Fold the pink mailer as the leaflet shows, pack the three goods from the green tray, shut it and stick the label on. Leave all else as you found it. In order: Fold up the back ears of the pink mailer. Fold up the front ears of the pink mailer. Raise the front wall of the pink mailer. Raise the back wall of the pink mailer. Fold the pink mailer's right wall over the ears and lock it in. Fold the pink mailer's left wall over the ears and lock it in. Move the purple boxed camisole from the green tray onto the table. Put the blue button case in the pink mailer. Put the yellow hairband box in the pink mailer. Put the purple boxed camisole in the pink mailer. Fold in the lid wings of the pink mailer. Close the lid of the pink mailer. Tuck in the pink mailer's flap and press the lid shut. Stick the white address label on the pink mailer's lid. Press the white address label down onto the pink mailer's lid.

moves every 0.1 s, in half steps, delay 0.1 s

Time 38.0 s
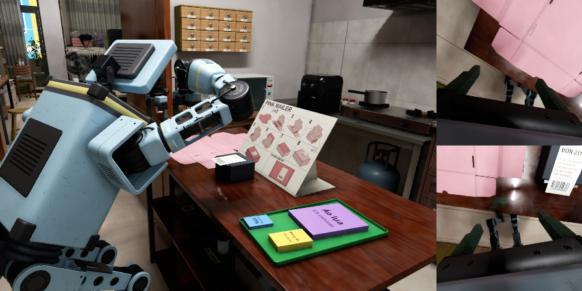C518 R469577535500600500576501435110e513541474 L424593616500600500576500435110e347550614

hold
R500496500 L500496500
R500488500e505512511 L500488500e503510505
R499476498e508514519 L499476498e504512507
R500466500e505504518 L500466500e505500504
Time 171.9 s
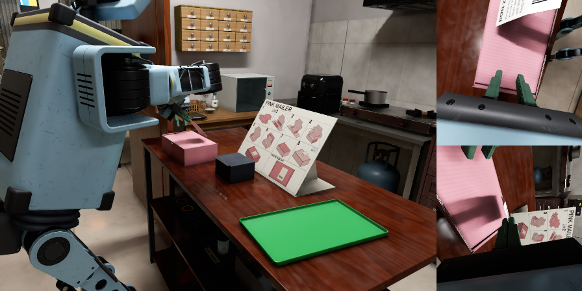C518 R467580571566562542553422533000e485529495 L457593596520592468415500447028e373535589

R491508515
R501500502
hold
R500506500 L502502499
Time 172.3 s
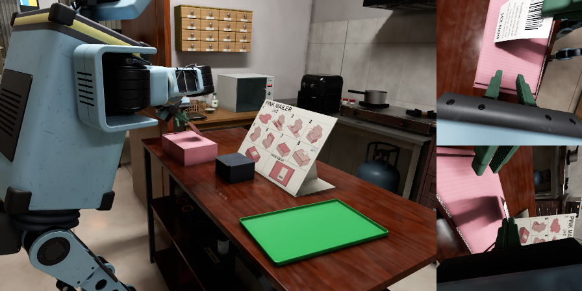C518 R466581573566562542552421532000e482530496 L457593596520592468415500447028e373535589

R492528498 L509504492
R485550495 L520504483500498500500
R480556491500498500500 L528504477
R482550490 L530506476
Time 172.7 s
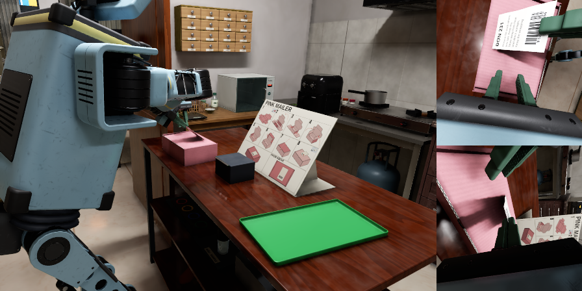C518 R463590572566562543552421533000e480535497 L461594593521592468416500446028e375535588

R485540491 L527508475
R488532493 L525508476
R490524495 L526508474
R493520497 L525512472e520500494
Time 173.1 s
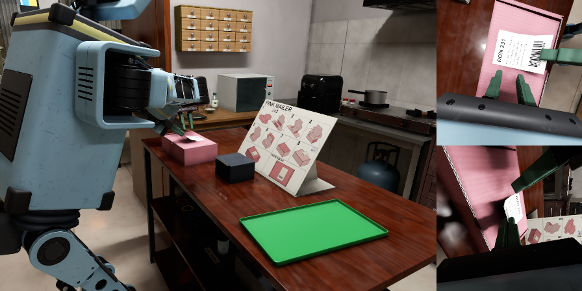C518 R460597570566562543552421533000e478540497 L466596587521592468416500446028e380537587

R496514498 L525514469
R499512498 L525516469
R499510498 L520520473
L515524479
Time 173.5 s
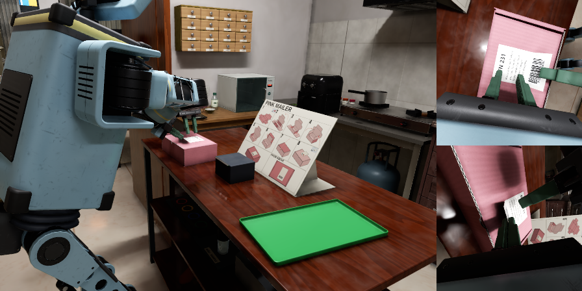C518 R460600570566561543552421533000e478541497 L472599581521592468416500446028e384538585

L509526485
R498502501498500501510 L505526492
R500500500498500501507 L502516499
R498498501500500500507 L501514497
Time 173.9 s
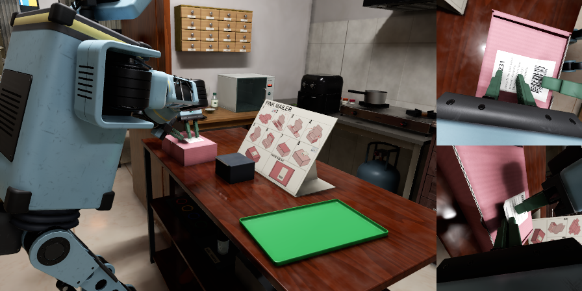C518 R460600570566562543552421533006e478542497 L473602579521592468416501446028e385540584

R500496500
R498496501501500502503
R500494500
R499494498
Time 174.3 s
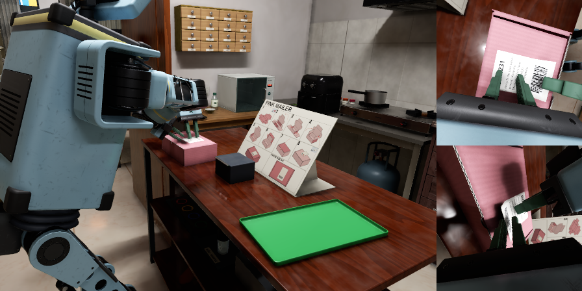C518 R459599570566562543552421533011e478541497 L473602579521592469416501446028e385540585

R490494488 L501510497
R478492474500500500506 L497504495
R478488455 L493496490
R484482442499502498509e518486495 L489488486
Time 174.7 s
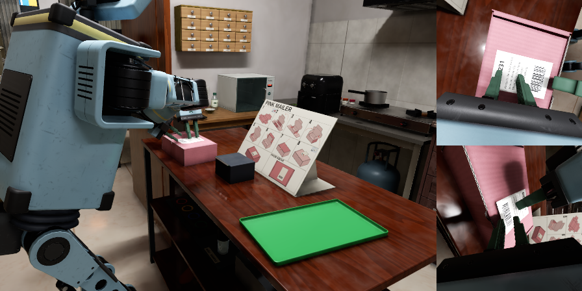C518 R456598564566562543553421533017e479541496 L472602578521593468416501446028e385540585

R493478431 L481482481
R501480428500500500503 L472484475e469484511
R507484441 L471498474
R509490459 L476512477
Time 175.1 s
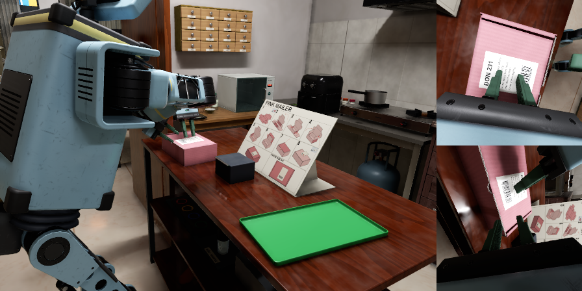C518 R455593550566562544552421532029e486538494 L467599573521593468416501446028e379537587

R507498474 L482526483
L490526492
R501500497 L496518498
R500500500
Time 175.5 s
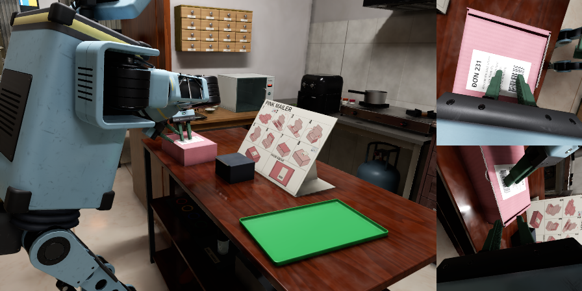C518 R456593547566562543552421533029e488538493 L465603571522592468416501446028e377539587

hold
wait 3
R502500503
hold
hold
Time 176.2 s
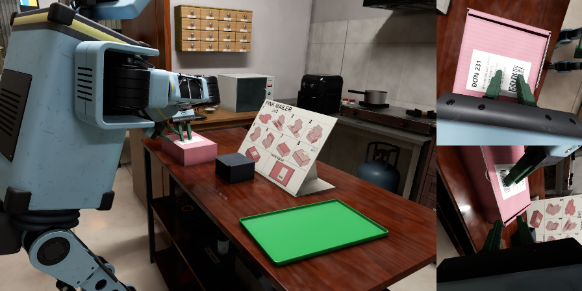C518 R456593547566562543552421533029e488538493 L465603571522592468416502446028e376539587

hold
L497498499
R500498500500500500508 L494480502499500503508
R502490496e501486502 L485458510
R505480492500500500522e506472501 L473444520500500500521
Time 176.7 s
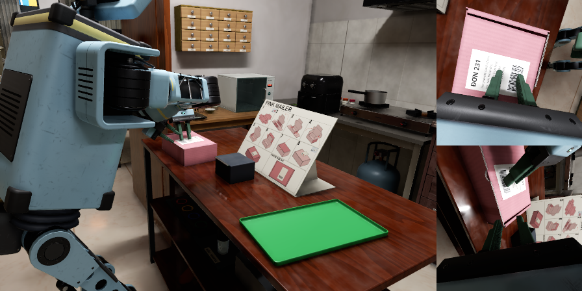C518 R456592547566562543552421533037e488537493 L464600572521592468416501446036e375537588

R507470488e507458500 L457434533
R508464487500500500518e507448500 L446430542500500500520
R510460486e506440498 L439426546
R509464485e508444497 L440432544
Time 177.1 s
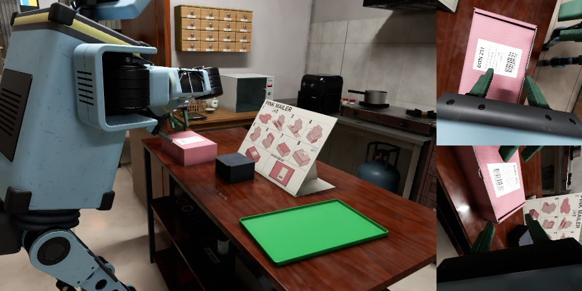C518 R458586545566562543552421533069e490526493 L454586579521593469416501446070e363530591

R505476490e503464498 L464454528
hold
R503500501
L503502501
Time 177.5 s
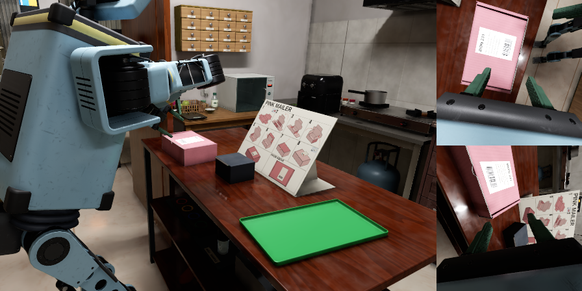C518 R459581543566562543552421532069e490522492 L448578584521593469416501446070e359528591

hold
hold
R499500498
hold
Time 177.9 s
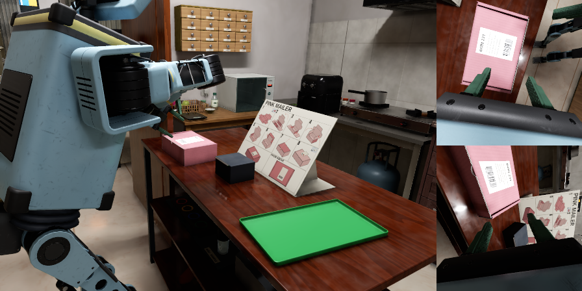C518 R459582543566562543552421532069e490522492 L448578584521593468416501446070e359528591

hold
hold
hold
hold
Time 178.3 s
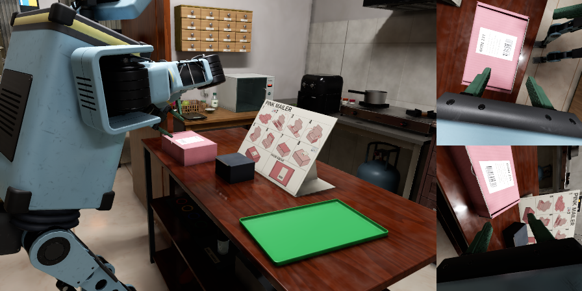C518 R459582543566562543552421533069e490522492 L448578584521593469416501446070e359528591

hold
hold
hold
hold
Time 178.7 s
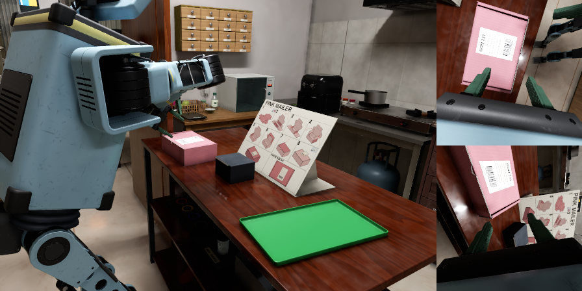C518 R459582543566562543552421533069e490522492 L448578584521593469416501446070e359528591

done
